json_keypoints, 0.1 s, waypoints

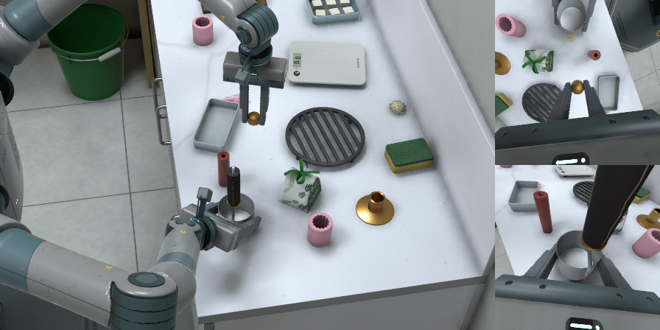R 599 -87 25, 52 63 -58, 77 -64 0, 79. L 655 62 177, 0 0 -100, -95 33 0, 28. Camera 438 -1201 1495, 10 65 -76, 99 -15 1
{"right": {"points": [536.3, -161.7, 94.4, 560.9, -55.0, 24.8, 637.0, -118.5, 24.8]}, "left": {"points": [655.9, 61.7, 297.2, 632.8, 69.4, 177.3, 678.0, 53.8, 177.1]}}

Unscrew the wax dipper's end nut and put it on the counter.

{"right": {"points": [534.9, -161.0, 94.2, 564.5, -57.4, 25.1, 632.5, -115.1, 25.3]}, "left": {"points": [656.8, 65.5, 192.0, 647.2, 69.4, 72.0, 666.8, 62.3, 72.0]}}
